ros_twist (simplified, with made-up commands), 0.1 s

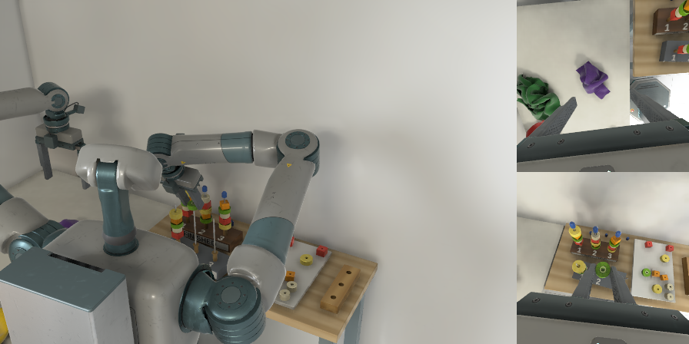R 515 112 209, 50 -2 -86, -3 -100 0, 35. L 446 495 229, 0 0 -100, 0 -100 0, 128. Base. Camera -693 -616 1090, 80 35 -49, 40 -91 1

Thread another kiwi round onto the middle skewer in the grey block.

right_twist: {linear: {x: 0.001, y: 0.000, z: -0.146}, angular: {x: 0.00, y: 0.00, z: 0.00}}
right_gripper: {position: 0.034}
left_twist: {linear: {x: 0.000, y: 0.000, z: 0.000}, angular: {x: 0.00, y: 0.00, z: 0.00}}
left_gripper: {position: 0.128}
cmd_vel: {linear: {x: 0.000, y: 0.000}, angular: {z: 0.00}}
